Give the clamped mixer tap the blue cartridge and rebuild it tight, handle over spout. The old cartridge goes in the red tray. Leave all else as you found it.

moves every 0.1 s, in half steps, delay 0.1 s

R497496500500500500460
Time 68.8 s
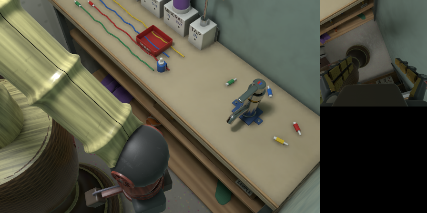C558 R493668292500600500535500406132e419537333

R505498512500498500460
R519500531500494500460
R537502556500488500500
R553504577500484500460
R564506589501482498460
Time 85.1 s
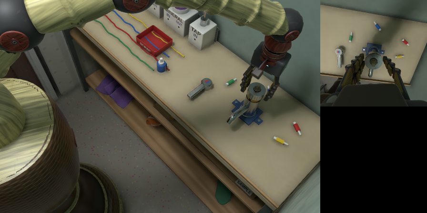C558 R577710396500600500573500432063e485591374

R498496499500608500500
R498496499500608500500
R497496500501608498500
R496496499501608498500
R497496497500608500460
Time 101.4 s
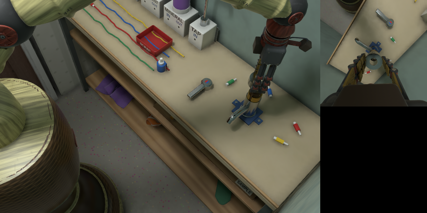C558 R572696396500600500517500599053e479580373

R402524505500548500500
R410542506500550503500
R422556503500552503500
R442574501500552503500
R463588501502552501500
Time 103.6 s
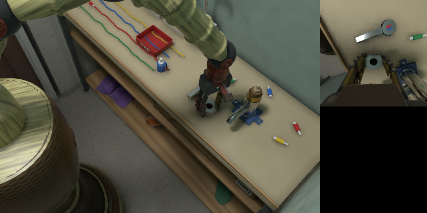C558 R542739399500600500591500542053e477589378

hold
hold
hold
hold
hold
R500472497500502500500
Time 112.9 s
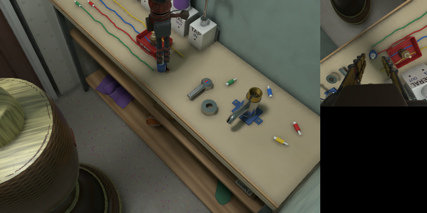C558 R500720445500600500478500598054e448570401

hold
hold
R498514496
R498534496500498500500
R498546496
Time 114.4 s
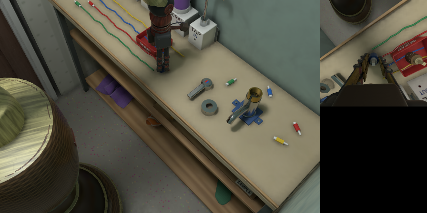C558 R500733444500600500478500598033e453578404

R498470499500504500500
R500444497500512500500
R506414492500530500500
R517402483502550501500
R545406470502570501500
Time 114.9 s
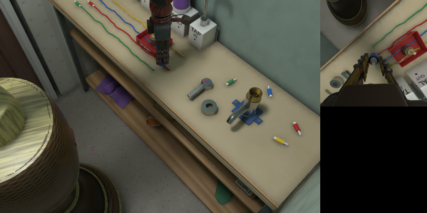C558 R501720444500600500494500600033e449571401

R571426455499582502500
R588448446499588502500
R592464441500592500500
R591470440498592499500
R589470441498590499500
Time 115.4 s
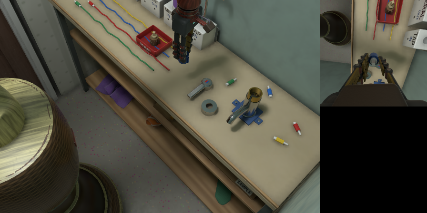C558 R522705431499600501568500573033e453565390

R589470441500590497500
R591472440500592497500
R594476440498592499500
R595480438500590500500
R599490436501588498500
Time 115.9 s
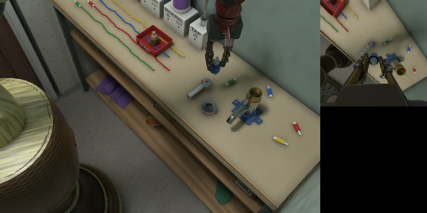C558 R547698415499600500600501495033e464570382

R600496435500586497500
R592500438498576499500
R583502446500564497500
R563502458500544497500
R541498469500526497500
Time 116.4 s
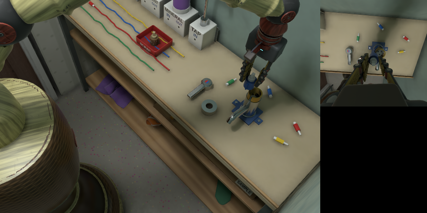C558 R573699399499600500573501431033e479582375

R519496487500512497500
R503496497
R497496500
hold
hold
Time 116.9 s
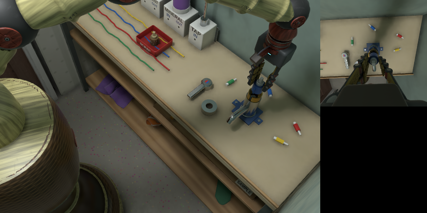C558 R577699396500600500567500426033e482586373

hold
R498498499
R497502500
R497506500
R498506499
R498506499
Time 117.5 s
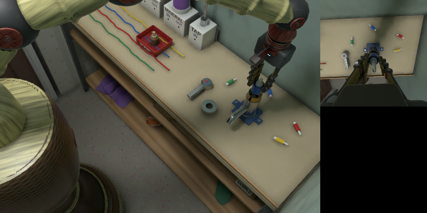C558 R577700396500600500567500426033e482587373

R498506499
R498506499500502500500
R497506497
R496508499
R497506500
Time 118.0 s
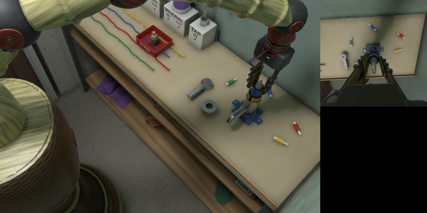C558 R577703396500600500566500425033e483588373

R498506499
R498506499
R497506497
R497506497
R497506497
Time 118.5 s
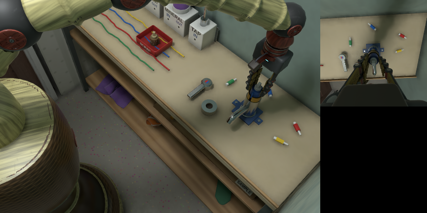C558 R577706396500600500566500425033e484590373

R497506500
R497506500
R498506499
R498504499
hold
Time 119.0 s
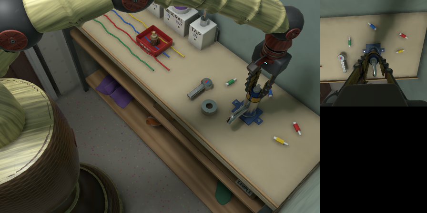C558 R577708396500600500566500425033e484591374

hold
R498496499
hold
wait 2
R497496497500500500515
hold
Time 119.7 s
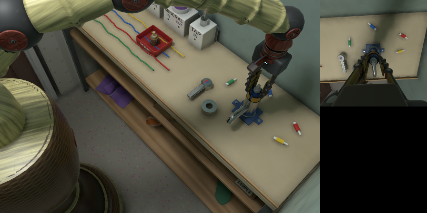C558 R577708396500600500566500425033e485591374

hold
hold
hold
hold
R497498500
hold
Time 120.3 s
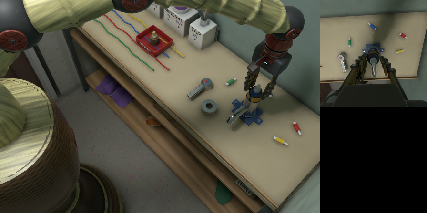C558 R577708396500600500566500425048e485591374

hold
hold
R497474497500496500500
R494452498500490500500
R482438500501474498500
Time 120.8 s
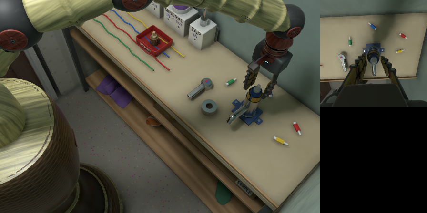C558 R577705396500600500568500427048e484590374

R460442501500458500524
R433470502500446500500
R415504503500440500500
R405526505499436502500
R410530506499432502500
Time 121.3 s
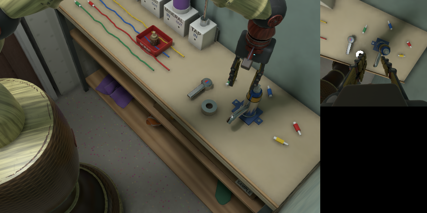C558 R561699397501600500593499464051e474576373

R417544504499432502500
R429560501499436502500
R450576501500440503500
R472584500500446503500
R486576499500460500500
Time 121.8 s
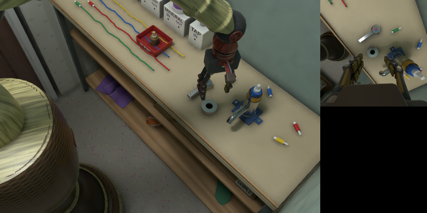C558 R543715398500600500597500525072e468573375

R494562498500474500500
R498540499501486498500
R500526497
R498510496
R497502497
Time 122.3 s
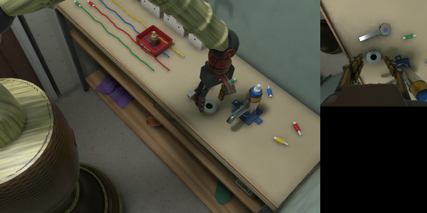C558 R542729398500600500591500542072e473582377

hold
hold
R498520499
R498540499500500500460
R497544497500500500460
R500530497500500500460
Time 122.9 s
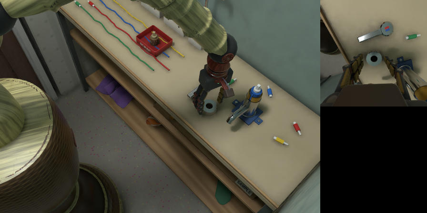C558 R542734398500600500591500541072e475586377

R498514499
R498502499500500500460
R498494499501500498460
R498496499501500498460
R498496499500500500490
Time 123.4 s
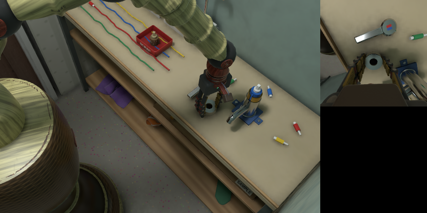C558 R542739399500600500591500541054e477589378

R498496499500500500490
R500496497500500500490
hold
hold
hold
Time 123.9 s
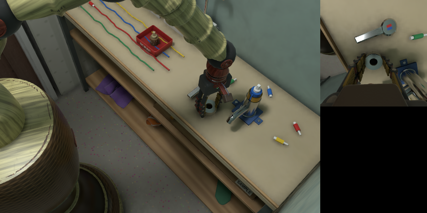C558 R542739398500600500591500541053e477589378

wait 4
R498472499500496500500
R498446499500492500500
R498418499500480500500
R497404497500466500500
R498394499500456500500
